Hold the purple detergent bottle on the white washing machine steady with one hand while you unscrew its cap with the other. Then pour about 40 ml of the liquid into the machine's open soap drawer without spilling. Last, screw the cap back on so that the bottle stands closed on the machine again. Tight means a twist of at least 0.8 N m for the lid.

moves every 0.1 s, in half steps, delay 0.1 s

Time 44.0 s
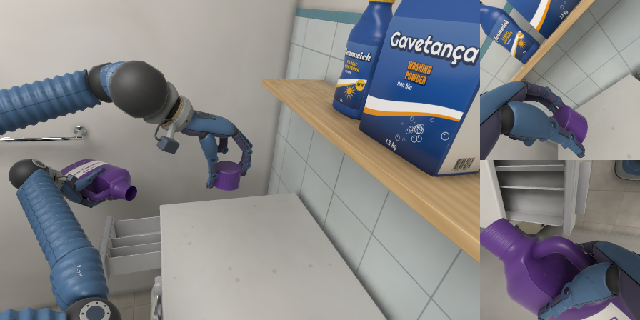C528 R391645455546510588498599490083t508508647i525603642m507607642r490610636e440635321 L496579372522597513414525455056t515491646i524420644m506420644r490464557e404560459

R493512506489500483500
R496510509489500483500
R496508509491500484500
R499502504
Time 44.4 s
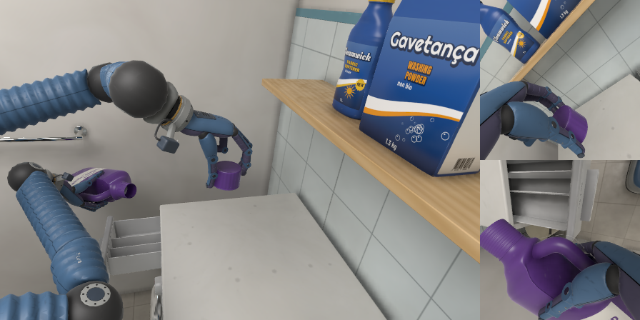C528 R390649457547510588512598482083t507508646i525603642m507607642r490610636e439630327 L496579372522597513414525455056t515491646i524420644m506420644r490464557e404560459

R498496499500500500500t509552495r499488502
hold
hold
Lt503451497
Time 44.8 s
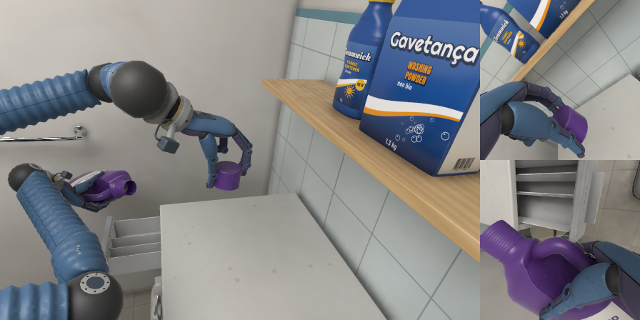C528 R390650458548510587518596479082t506508646i525603642m507607642r491611636e438628330 L496579372522597513414525456056t515491646i524420644m506420644r490464557e404560459

hold
hold
Lt503451495
hold
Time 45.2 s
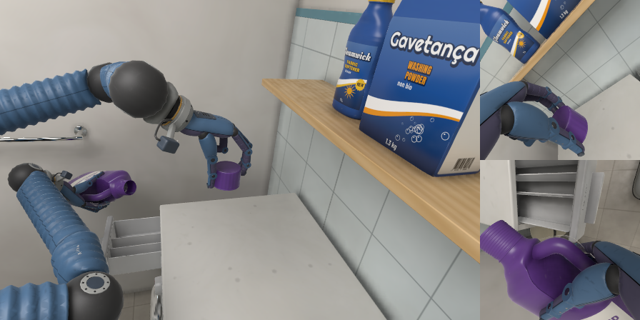C528 R390650458548510587518596479082t505508646i525603642m507607642r491611636e438628330 L496579372522597513414525455054t515489647i524421643m506421644r490464557e404560459

hold
hold
hold
hold
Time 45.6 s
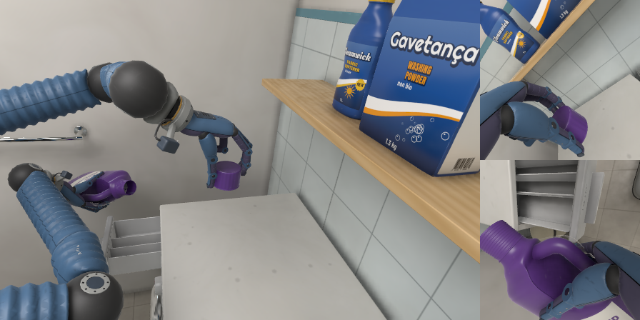C528 R390650458548510587518596479082t505508646i525603642m507607642r491611636e438628330 L496579372522597513414525455054t514490646i524421643m506421644r490464557e404560459

hold
hold
hold
hold
